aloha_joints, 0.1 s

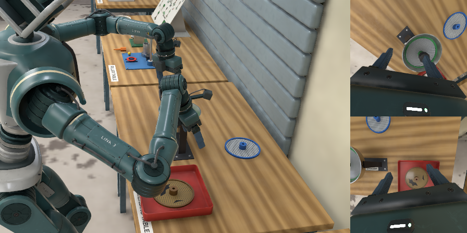R joints 59 48 -53 119 -122 98 54, 476 -201 211, 39 3 -92, 6 -100 -1, 90. L joints 88 33 -82 93 -99 91 -95, 523 127 223, 16 -2 -99, 43 -90 9, 81. Torso joints 405. Base. Camera -26 -1187 941, 35 78 -52, 93 -37 6
[1.537, 0.568, -1.436, 1.616, -1.726, 1.587, -1.650, 0.73, 1.035, 0.831, -0.919, 2.074, -2.123, 1.706, 0.938, 0.82, 0.405, 0.000, 0.000, 0.000]

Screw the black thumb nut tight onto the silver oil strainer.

[1.532, 0.716, -1.422, 1.769, -1.782, 1.557, -1.505, 0.82, 1.035, 0.831, -0.920, 2.073, -2.124, 1.707, 0.938, 0.82, 0.406, 0.000, 0.000, 0.000]
